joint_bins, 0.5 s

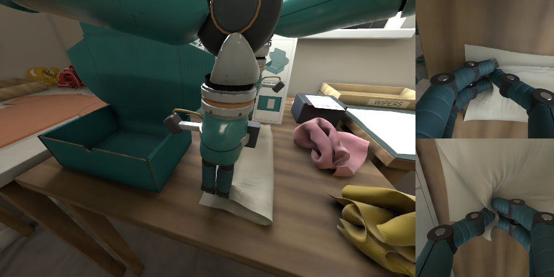R joints 90 34 -76 61 84 -78 -118, 589 -111 27, -1 0 -100, -96 28 1, 0, tips 0 4 142, 12 15 146, -12 17 145. L joints 93 29 -86 107 -104 79 83, 355 -20 28, 0 1 -100, 96 -29 0, 0, tips 0 14 144, 12 3 145, -12 2 145. Torso joints 447. Base. Head 0 35. Camera 193 0 244, 82 0 -57, 0 -100 0

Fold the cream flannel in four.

128 121 128 116 128 130 122 0 128 128 128 128 128 128 128 128 128 128 132 124 127 128 123 124 0 128 128 128 128 128 128 128 128 128 128 128 128 128 128 128
